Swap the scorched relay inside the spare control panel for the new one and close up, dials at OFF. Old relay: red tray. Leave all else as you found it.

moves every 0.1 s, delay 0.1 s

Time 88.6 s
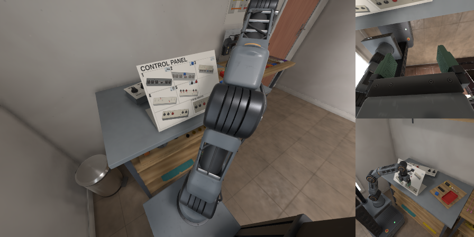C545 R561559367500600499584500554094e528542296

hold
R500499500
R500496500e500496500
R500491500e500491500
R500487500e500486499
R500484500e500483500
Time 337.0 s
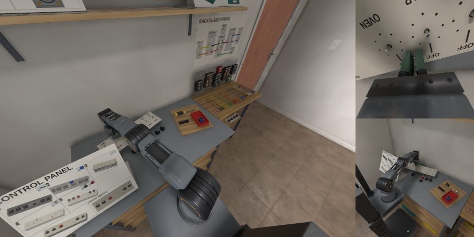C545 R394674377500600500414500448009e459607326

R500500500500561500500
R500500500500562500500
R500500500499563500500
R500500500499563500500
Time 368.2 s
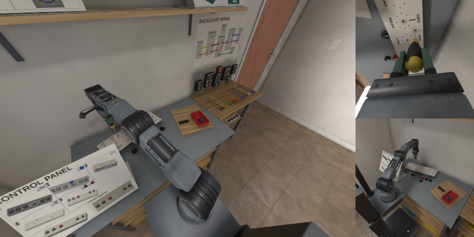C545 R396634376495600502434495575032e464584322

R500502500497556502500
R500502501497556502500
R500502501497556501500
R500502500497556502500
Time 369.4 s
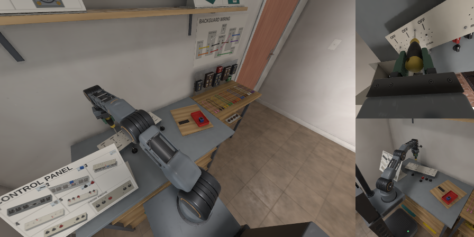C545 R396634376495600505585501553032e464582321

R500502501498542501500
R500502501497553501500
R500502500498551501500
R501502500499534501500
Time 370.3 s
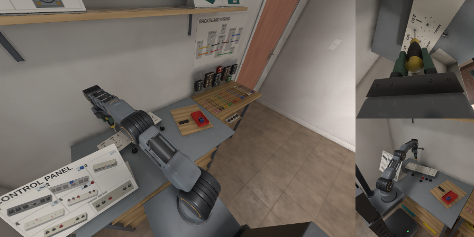C545 R396634376497600505598504483032e464583321

R510492506500501499500
R520485511501503498500
R536483519503507497500
R549483524505511495500
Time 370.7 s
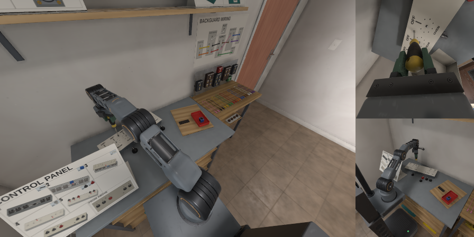C545 R400633378495600504598505482033e469578321

R557487529505513493500
R558490531505513492500
R557490531505513492500
R555491528505513494500
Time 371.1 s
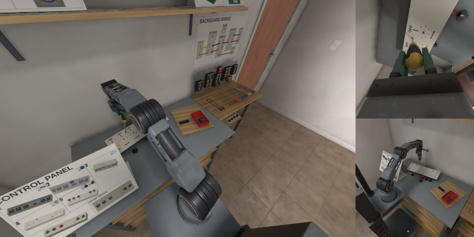C545 R420631390500600509594503467034e479569323

R554491528505513495500
R553491527505512495500
R555491528506513493500
R556491528506513493500
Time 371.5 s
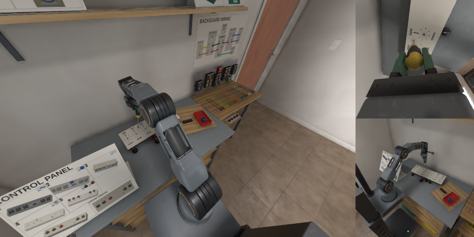C545 R440631401504599514588504452034e487565325

R552496527505512495490
R549499527504511496490
R548499526504511497490
R548499526505511498500
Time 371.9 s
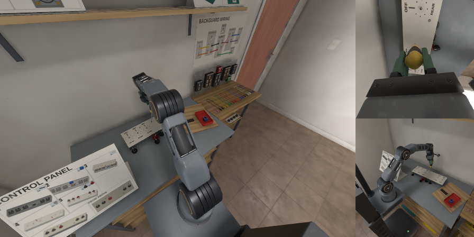C545 R461629412514597519578501438033e494564329

R548500527506510499500
R548500527506510499500
R549500527506511499500
R550501527505511499500
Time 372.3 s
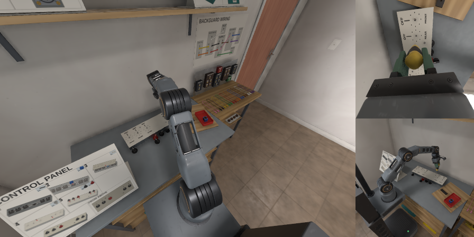C545 R483629425519595525567506426033e501566333

R548505526505510499500
R547509526506510499500
R545515524506510499500
R544519524507511499500
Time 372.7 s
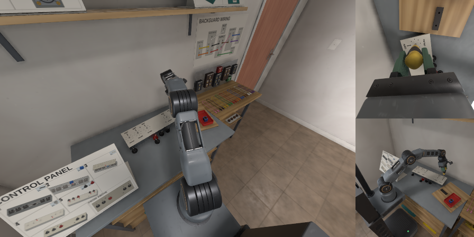C545 R503633435524593529555512417033e507571339

R544521524507510499500
R543522524507510500500
R543523524506510500500
R540523522506509500500
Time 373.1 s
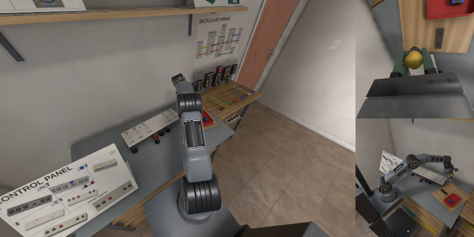C545 R519641444528590533544519412033e514580346

R528524516505506500500
R514524508503503500500
R503515503
hold
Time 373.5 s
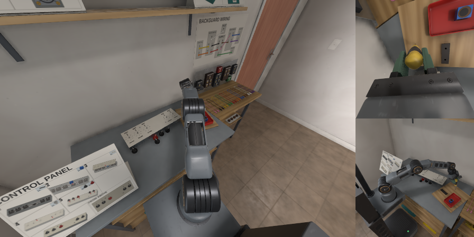C545 R529648451531588537537525410033e517586350

hold
R487519497496499503509
R474526494495498507500
R466536493493497510500
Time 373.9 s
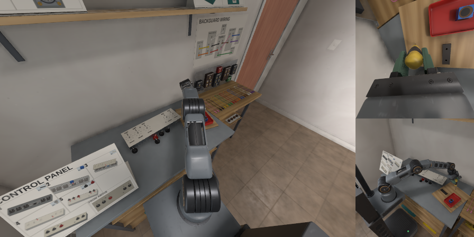C545 R526648450529588538537526411033e515585350

R469543495492497511500
R474546498492497511509
R473526497496497510500
R474525496496497509500
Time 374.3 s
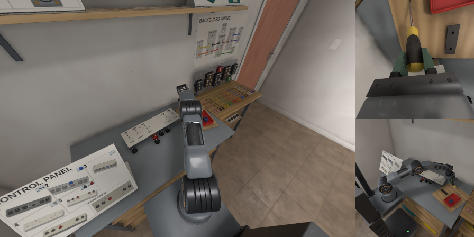C545 R514663447514594530536523410033e513592351

R478530500496497509509
R482532501497497509500
R484531501498498508500
R487533503498499505500
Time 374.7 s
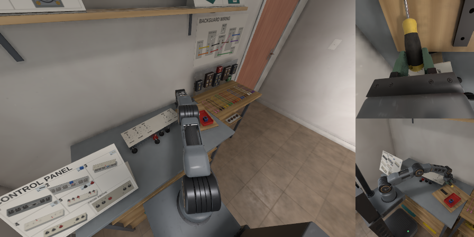C545 R506675447502597526537523410033e512602354

R489532504498499503500
R494520502
R498507500
R500503500500500501500
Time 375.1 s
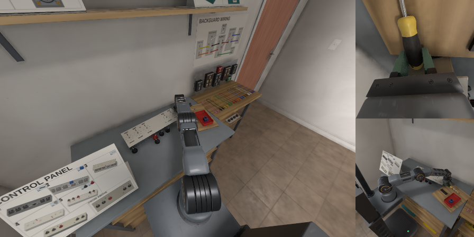C545 R502685448498597524537523410033e512612355

hold
hold
R500501500500500500490
R500500500
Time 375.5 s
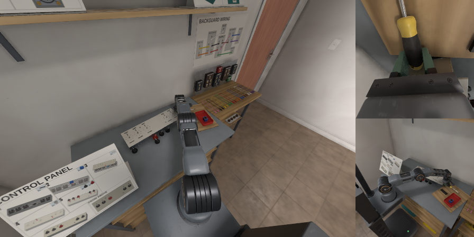C545 R502685448497597524537523410033e512613355

R503498501
R507496502
R514496503501500500500
R520498504502500500500
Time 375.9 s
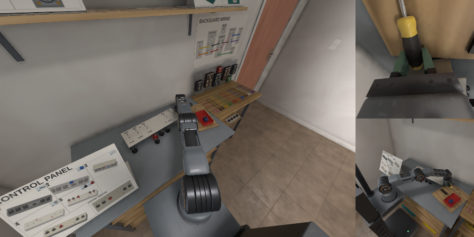C545 R505684448497597524537523410032e513613355

R523500505503500500500
R521500505
R515502504502500500500
R508504503501500500510
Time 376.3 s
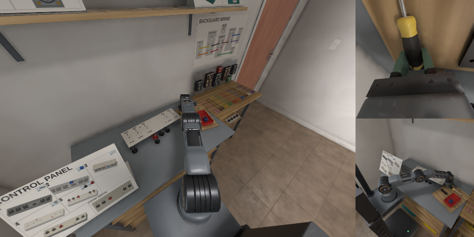C545 R513684450496596527537526411032e517613355

R504503501
hold
hold
hold
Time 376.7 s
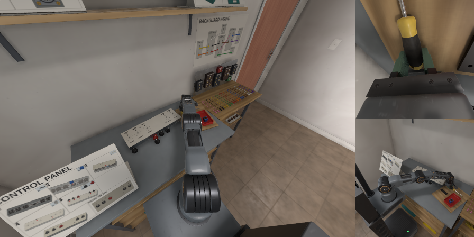C545 R514685451496596527537527411042e518614355

hold
R500499500
R500493498
R500486496
R500482495
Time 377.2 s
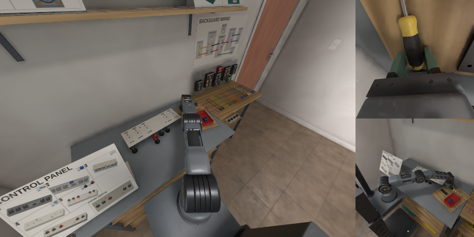C545 R514683450497596527537527411042e518610355

R500483494499499500538
R495486494498495498500
R489489492496490496500
R483494490494486494500
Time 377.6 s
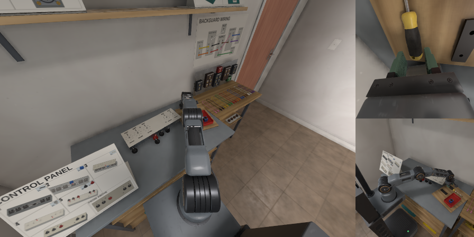C545 R513677448497597526541524412042e516603354

R481500488493485494500
R483505489493486494500
R487508492495488496500
R493508496497493498500
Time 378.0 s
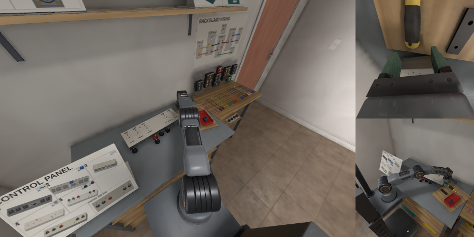C545 R506677443501599516560512421077e512605354

R498505498
hold
R500501500
hold
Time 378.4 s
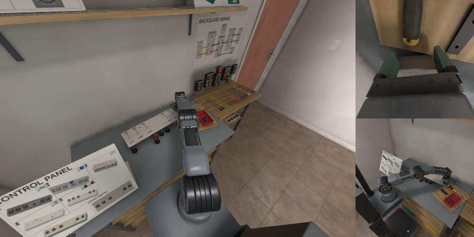C545 R505679442501599515563511423080e512606354

hold
hold
R497500498
R494500496
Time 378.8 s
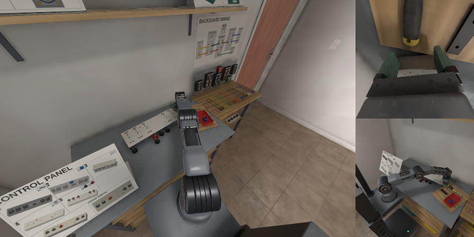C545 R504679442501599515563511423080e512605354

R492499496
R492499497
R490499497500499500500
R486499496500499500500
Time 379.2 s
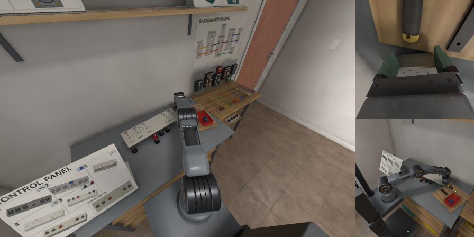C545 R502679441502599515565511425081e510603353

R480499495499499500500
R475500494499499501500
R470500492499498501500
R468501491499498501500
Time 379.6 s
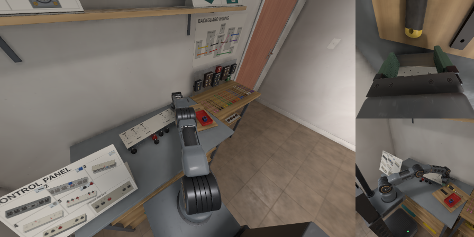C545 R496679440501599515566510426081e507602353

R474501493499498501500
R478501494
R478501494500498501500
R478500494
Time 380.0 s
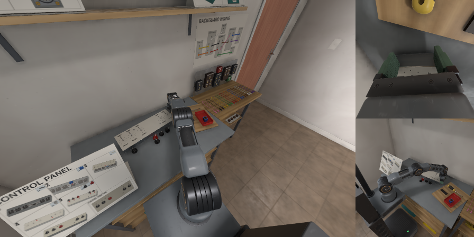C545 R489679439501599515568511427081e504602352

R477500493499498501500
R478500494499498501500
R480500494
R483500494500499500500
